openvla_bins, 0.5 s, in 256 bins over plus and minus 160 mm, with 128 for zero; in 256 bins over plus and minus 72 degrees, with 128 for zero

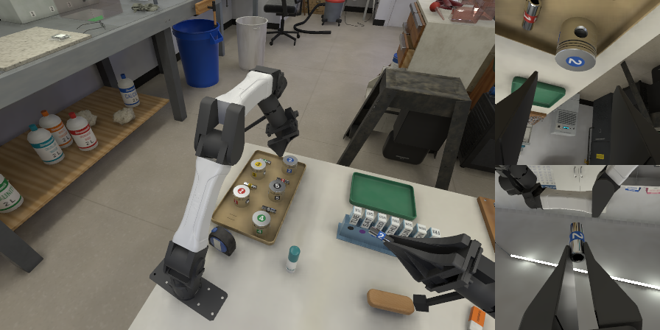R 273 147 485, -74 -57 35, -67 58 -46, 14. L 108 -61 857, 53 66 54, 13 -69 72, 74. Camera 651, 0 -73 -68

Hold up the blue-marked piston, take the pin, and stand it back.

128 128 128 128 128 128 13 146 153 148 128 128 129 251
